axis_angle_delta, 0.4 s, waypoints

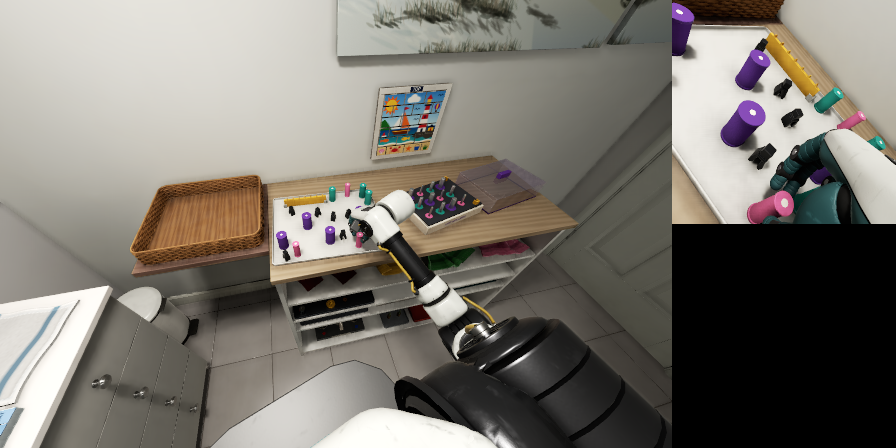R 470 -352 59, 0 0 -100, 100 4 0, 22, tips 15 27 124, 24 65 125, 7 65 125, -10 40 67, -21 40 60. Base. Head -29 46. Camera 67 -43 641, 60 -33 -73, -48 -88 0

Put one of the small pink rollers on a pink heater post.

position: 0.0 0.0 0.0; rotation: -0.37 0.62 0.69 0.9; gripper: 1.4; thumb: 0.0 0.1 0.0; index: 0.0 -0.8 0.0; middle: 0.0 -0.4 0.0; ring: 0.0 -0.1 0.0; little: 0.0 -0.1 0.0
base: 0.0 0.0 0.0
